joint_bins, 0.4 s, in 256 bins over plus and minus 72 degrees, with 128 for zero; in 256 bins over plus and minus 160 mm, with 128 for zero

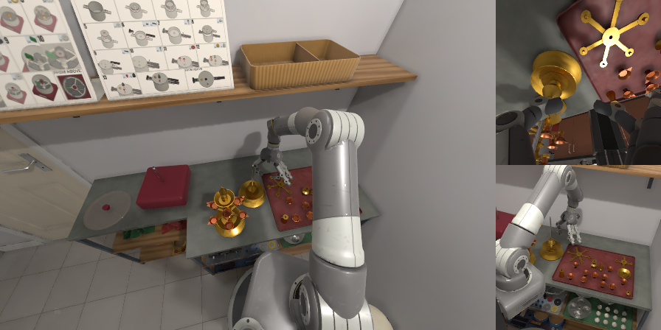R joints -13 50 14 83 -26 80 95, 552 239 166, -36 -1 -93, -3 -100 2, 50, tips 0 -38 160, 30 125 157, 0 36 162, -30 122 159. Torso joints 845. Base. Head 18 50. Camera 14 180 909, 61 19 -77, 30 -95 0

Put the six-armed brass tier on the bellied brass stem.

140 125 134 146 109 80 84 84 128 128 128 128 128 128 128 128 128 128 127 129 127 128 128 128 128 128
